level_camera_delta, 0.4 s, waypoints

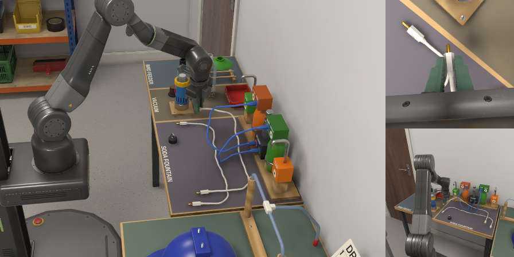R 60 1134 1662, 3 99 15, 58 -14 80, 13. Base. Camera 1209, 2 60 80, 100 -3 0

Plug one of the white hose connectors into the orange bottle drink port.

R538482501514576487487 B500500500
